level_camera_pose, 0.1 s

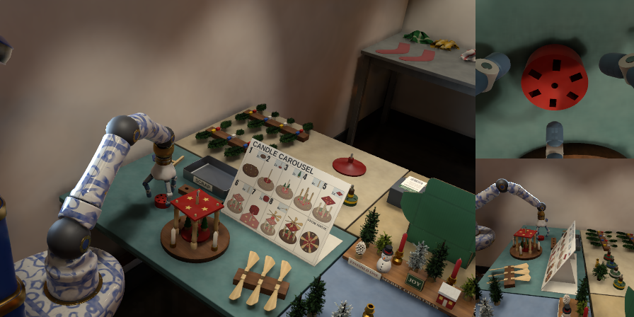R -183 1158 1640, 0 100 0, 100 0 -5, 84, tips 0 -50 147, 43 25 146, -43 25 146. Base. Camera 1937, 4 51 86, 100 -9 0
R454789660500600500600500495084t500500500i500500500m500500500 B500500500

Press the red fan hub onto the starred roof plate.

R454793660500600500600500495075t500505500i497498500m504498500
